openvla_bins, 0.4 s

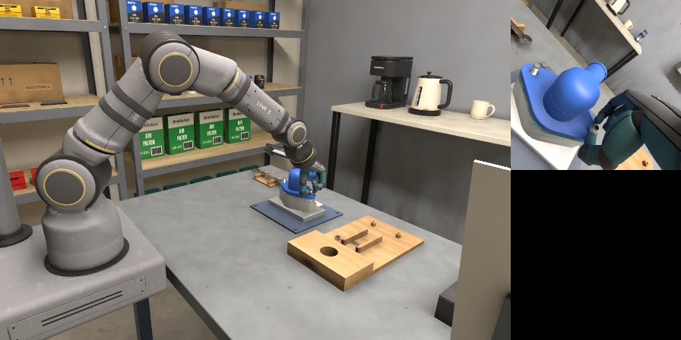R 148 65 932, -2 94 34, 79 -20 58, 10, tips 15 24 89, 14 55 92, 5 38 63. Base. Camera 1266, 2 -94 -34

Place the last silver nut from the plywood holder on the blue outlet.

128 122 126 128 128 128 37 127 126 129 128 130 128 128 128 128 128 128 128
